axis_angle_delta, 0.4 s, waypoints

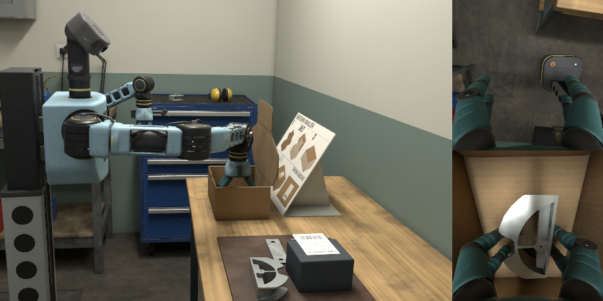R 531 -27 26, 0 0 -100, 99 -11 0, 61, tips 18 -36 131, 19 41 132, -19 41 131, -19 -37 131. L 262 396 137, 0 0 -100, 0 -100 0, 112, tips 19 66 131, 19 -66 131, -19 -66 131, -19 66 131. Base. Camera 145 -1464 538, 23 95 -23, 97 -23 3

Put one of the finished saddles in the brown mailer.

right position: 0.0 0.0 0.1; rotation: 0.13 -0.23 0.96 0.5; gripper: 8.8; thumb: 0.0 -1.7 0.0; index: 0.0 0.9 -0.1; middle: 0.0 1.0 -0.1; ring: 0.0 -1.8 0.0
left position: 0.0 0.0 0.0; rotation: 0.71 -0.70 -0.02 0.1
base: 0.0 0.1 0.0
